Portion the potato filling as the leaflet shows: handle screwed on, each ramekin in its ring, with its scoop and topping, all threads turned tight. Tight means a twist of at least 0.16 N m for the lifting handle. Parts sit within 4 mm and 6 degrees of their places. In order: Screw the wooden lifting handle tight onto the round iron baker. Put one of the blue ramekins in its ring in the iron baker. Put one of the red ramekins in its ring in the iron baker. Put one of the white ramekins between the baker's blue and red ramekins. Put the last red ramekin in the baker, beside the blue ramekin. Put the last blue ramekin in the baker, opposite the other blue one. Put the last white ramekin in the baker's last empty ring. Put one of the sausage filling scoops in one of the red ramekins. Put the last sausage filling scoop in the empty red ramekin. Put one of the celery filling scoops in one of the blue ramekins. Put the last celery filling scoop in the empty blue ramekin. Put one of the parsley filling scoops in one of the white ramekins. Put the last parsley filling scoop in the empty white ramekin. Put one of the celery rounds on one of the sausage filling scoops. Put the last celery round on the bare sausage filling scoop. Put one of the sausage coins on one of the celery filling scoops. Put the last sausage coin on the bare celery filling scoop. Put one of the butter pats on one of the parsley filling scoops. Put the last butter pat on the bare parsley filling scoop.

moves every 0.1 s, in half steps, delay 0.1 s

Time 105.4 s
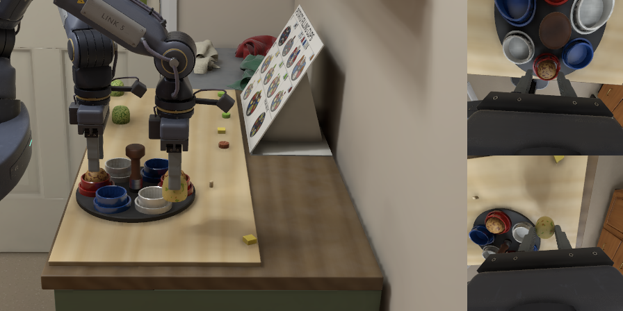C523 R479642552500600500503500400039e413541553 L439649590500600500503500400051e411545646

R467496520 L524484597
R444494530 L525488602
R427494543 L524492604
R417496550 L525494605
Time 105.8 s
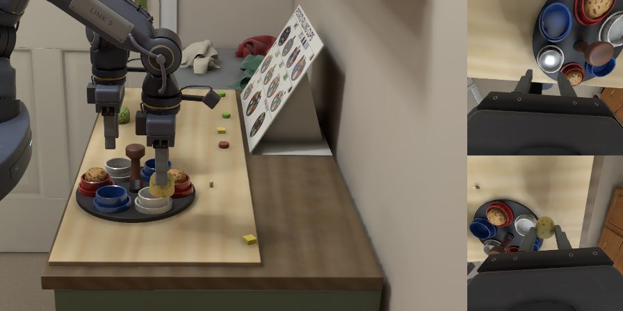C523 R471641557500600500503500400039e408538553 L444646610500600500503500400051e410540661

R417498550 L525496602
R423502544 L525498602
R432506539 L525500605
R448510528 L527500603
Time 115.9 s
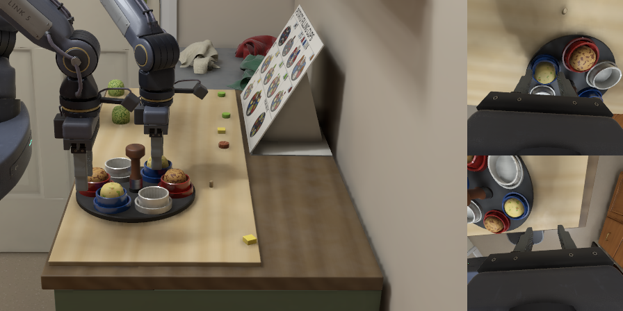C523 R439642551500600500503500400051e382530547 L467655604500600500503500400051e424554654

L492456524
L482464559
R498498519 L474478591
R498498546 L470486605
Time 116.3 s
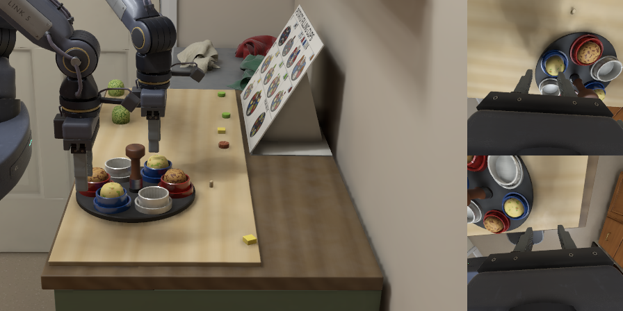C523 R439642551500600500503500400051e382530547 L464648613500600500503500400051e420548660

R497500573 L469490610
R497500596 L468494611
R497500609 L468494611
R497500616 L467494613
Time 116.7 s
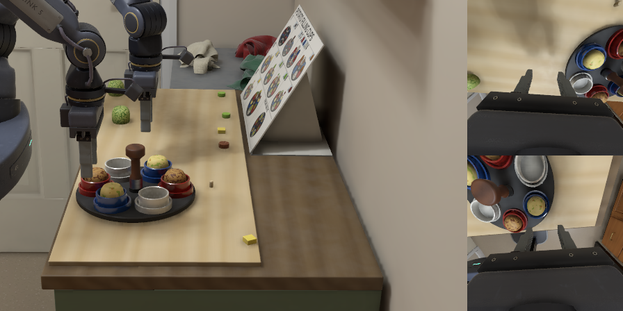C523 R439642568500600500503500400051e385529549 L458646636500600500503500400051e412540675

R497500616 L466496610
R498502614 L468496611
R498502614 L467498613
R497502613 L467498608
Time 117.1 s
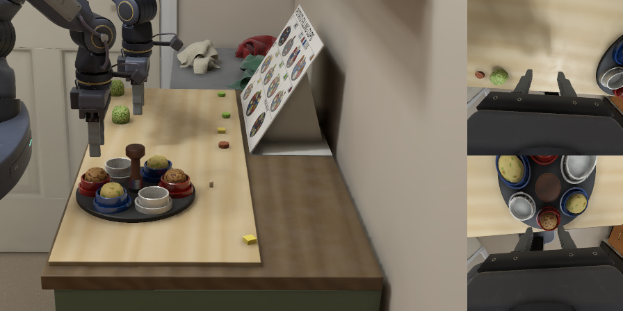C523 R439643592500600499503499400051e392529558 L451645659500600500503500400051e402536689

R497500616e529506570 L468498611
R497502613 L468498611
R497502613 L468500611
R498502612 L466500610
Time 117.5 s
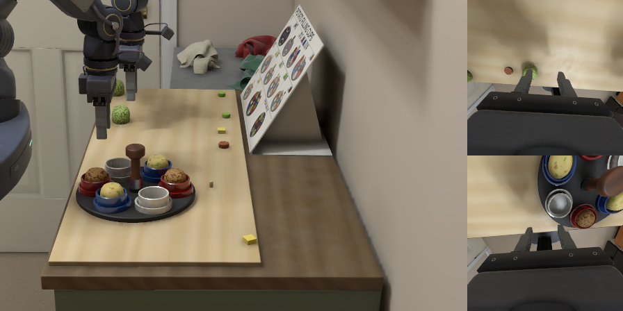C523 R438643617500600499503499400051e399531573 L445646683500600500503500400051e391534699

R498502614 L466500610
R498504612 L467500608
R497504613 L468502611
R498504612 L468504611
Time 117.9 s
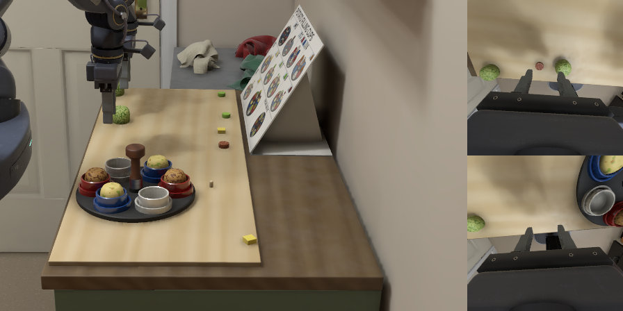C523 R438644641500600500503500400051e404535589 L438646707500600500503500400051e382533705

R498504612 L467504608
R498506612 L467504608
R497506609 L472506599
R497508609 L474508586
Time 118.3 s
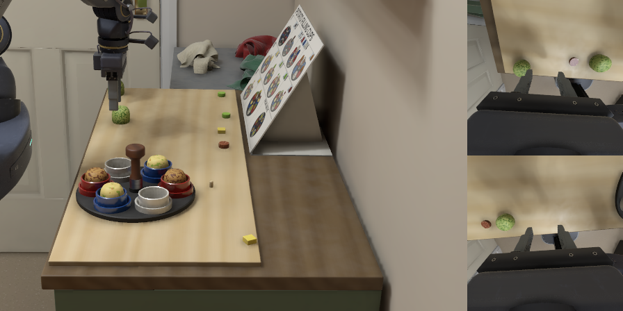C523 R438646665499600499503499400051e406542606 L431647730500600500503500400051e379534709

R498510602 L480508565
R497510586 L486508542
R497508566 L490506523
R497508543 L494504511
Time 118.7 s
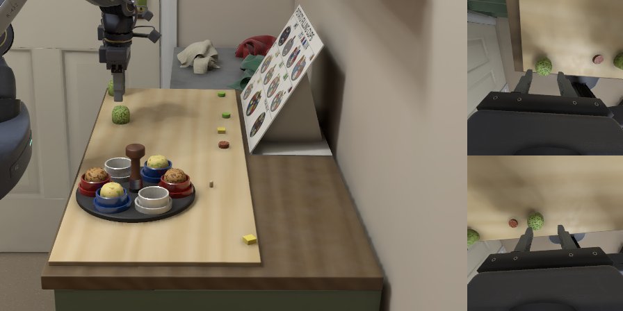C523 R437648686499600499503499400051e407553622 L428650743500600500503500400051e380536712

R499508524
R499506512501500498500 L498500499
R498502503
hold
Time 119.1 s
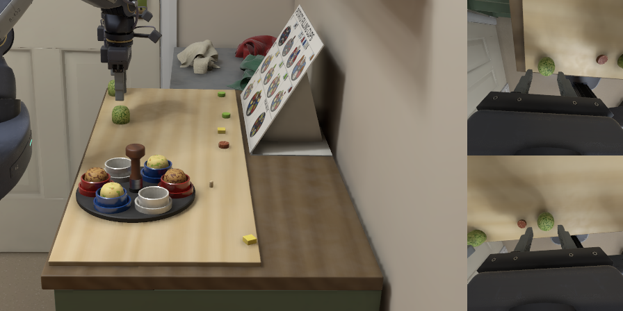C523 R437649691500600500503500400051e407558627 L428650744500600500503500400051e381536713

hold
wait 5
R498500496 L499498494
R499500494 L498498493
R499498494
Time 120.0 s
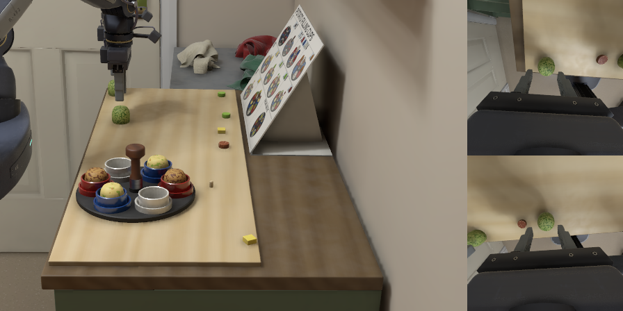C523 R437650691500600500503500400051e407558627 L428650744500600500503500400051e381536713

hold
hold
R497520498 L497518498
R495538496 L496536495
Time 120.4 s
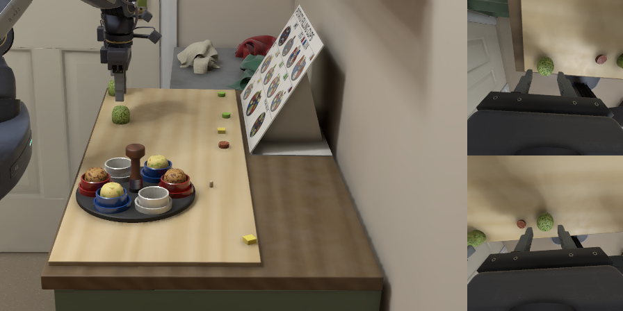C523 R437650691500600500503500400051e407557626 L427650744500600500503500400051e381536713

R496542495 L498540496
R498528496 L498528499
R498518499 L497516498
R498510499 L497508498
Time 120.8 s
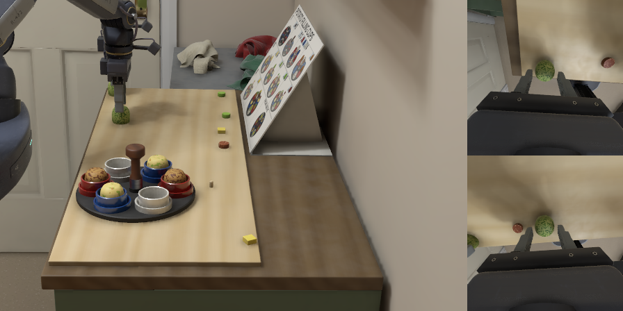C523 R437657690500600500503500400051e408560628 L427658743500600500503500400051e385539715

R498504499
L498500499
hold
hold
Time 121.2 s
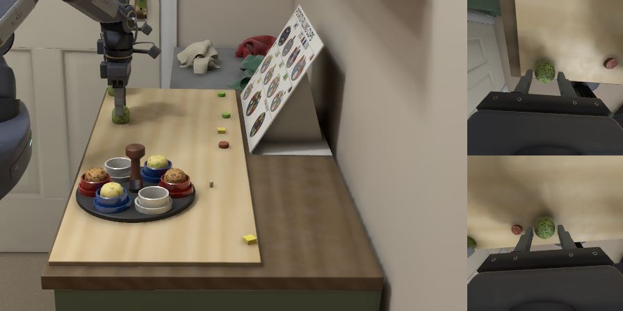C523 R437659690500600500503500400051e408561629 L427659743500600500503500400051e386539716

L500498497
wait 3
R498498499500500500497 L498498499500500500497
hold
hold
R498498496500500500497
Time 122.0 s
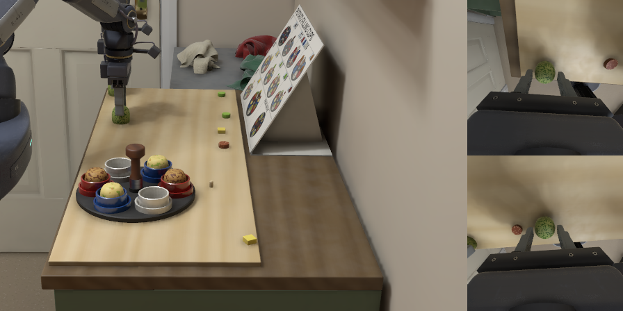C523 R437659691500600500503500400048e408561629 L427659743500600500503500400051e386539716

hold
R498498499500500500497 L497498498500500500497
R498500499
R498500499500500500497 L498498499500500500497
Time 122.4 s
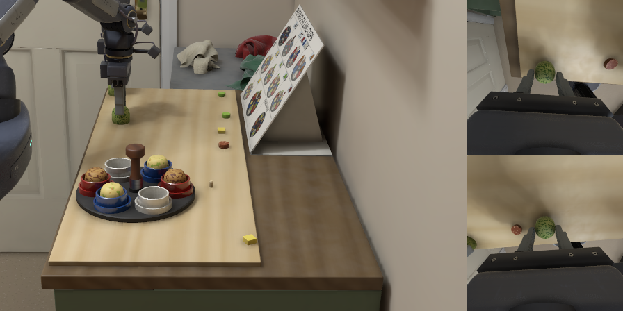C523 R437659690500600500503500400042e408561629 L427659743500600500503500400045e386539716

hold
L500498497501500498497
R497498498501500498497
L497498498500500500497
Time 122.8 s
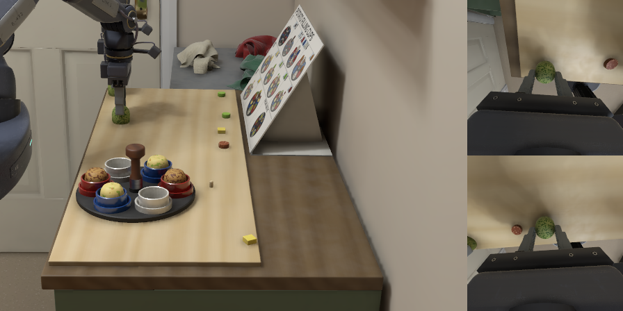C523 R437659691500600500503500400040e408561629 L427659743500600500503500400041e386539716

R498498499500500500500
L498498499
R502488494
R504470488
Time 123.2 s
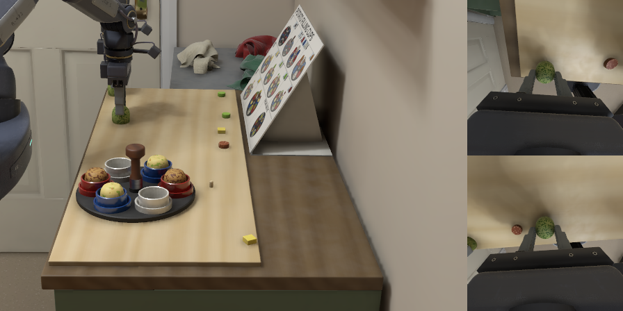C523 R437659691500600500503500400039e408561629 L427659743500600500503500400039e386539716

R513460470 L499488494
R526462447 L499470484
R540468425 L502458464
R547472412 L507460435
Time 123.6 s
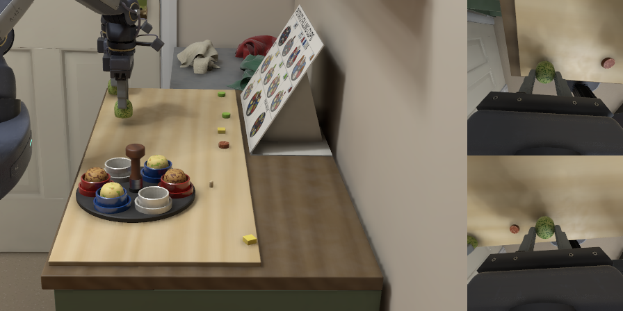C523 R440652685500600500503500400039e409556623 L427657742500600500503500400039e384538714

R549478406 L510468412
R550482405 L513472397
R549486406 L513478394
R549486406 L513482391
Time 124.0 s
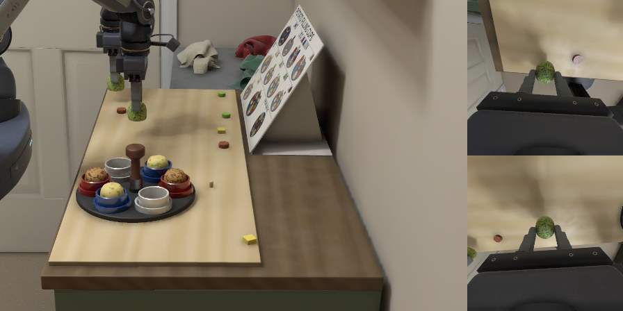C523 R451648666500600500503500400039e413549610 L430650725500600500503500400039e379533708

R552488406 L512484389
R550488408 L513486391
R550490405 L515486388
R549490406 L514488390
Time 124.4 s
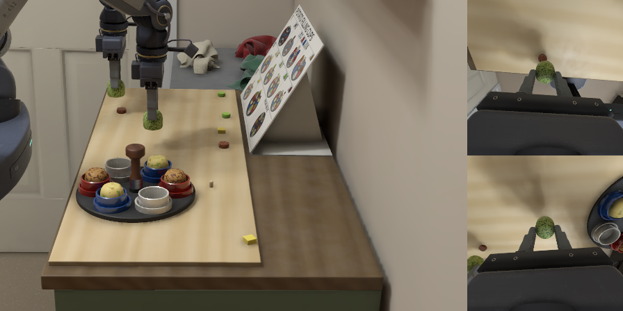C523 R462645646500600500503500400039e417545597 L433646702500600501503501400039e378532704

R551492403 L512490386
R551492403 L513490387
R550492408 L514490390
R552492406 L514492390
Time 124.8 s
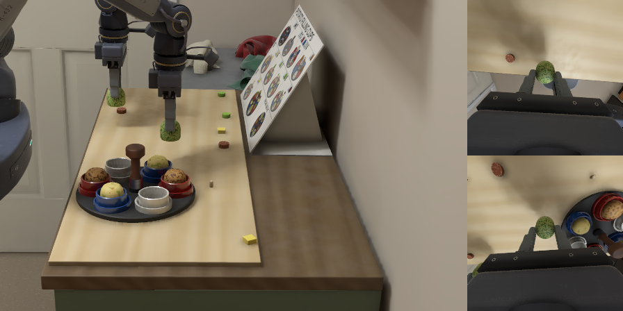C523 R473644626500600500503500400039e420545586 L436644679500600501503501400039e384531700

R550494405 L514494390e550508468
R550494405 L515494388
R549494406 L514494390
R550494405 L512494389
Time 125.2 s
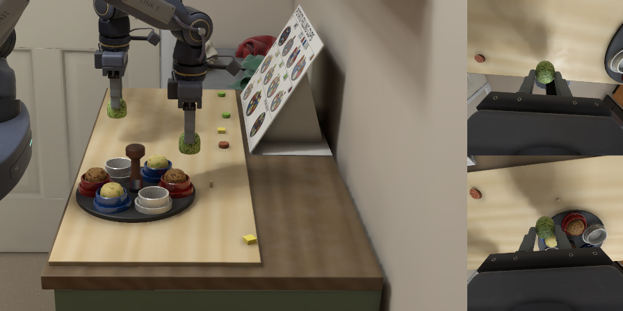C523 R485643606500600500503500400039e423546576 L440643656500600501503501400039e394533692

R547496412 L512496389
R539498426 L513498391
R531496443 L515500388
R520496460 L515500388
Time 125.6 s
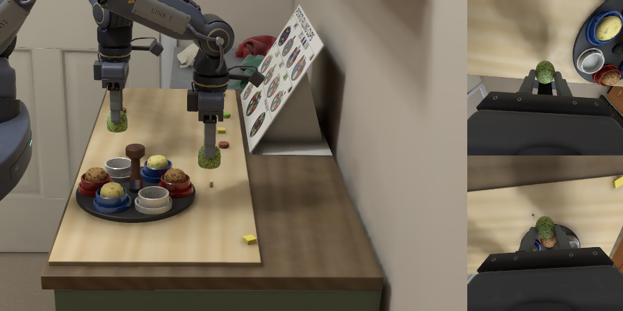C523 R495642588500600500503500400039e427550568 L443643632500600501503501400039e403535679

R510498480 L511502400
L509504416
L508506433
L504506458
